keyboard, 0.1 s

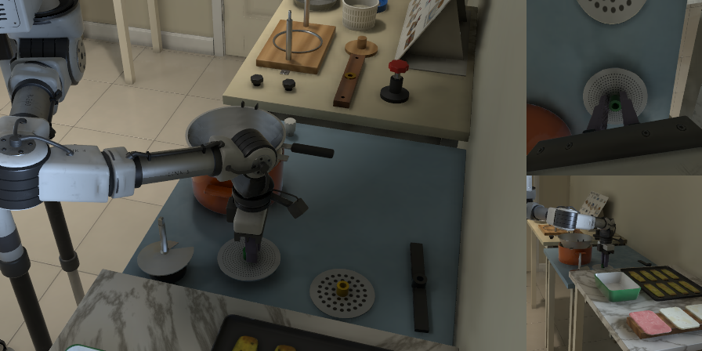R -19 856 856, 0 100 1, -16 1 -99, 21. Base. Camera 905, 0 62 78, 100 0 0

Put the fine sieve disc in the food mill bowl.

> d4 r22 w8 x21
